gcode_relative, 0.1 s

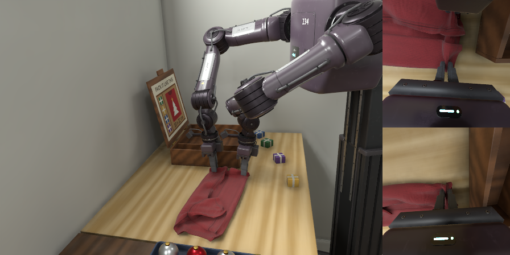R 400 -175 29, -8 3 -100, -43 -90 1, 7. L 292 -120 29, 8 -3 -100, -44 -90 -1, 7. Base. Camera 546 934 604, -6 -94 -33, -99 9 -8

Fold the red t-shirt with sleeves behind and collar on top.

T1 G91 G1 X2.0 Y3.8 Z12.2 A0.0 B0.0 C0.0 S5.9
T2 G91 G1 X1.1 Y4.4 Z12.4 A0.0 B0.0 C0.0 S6.5
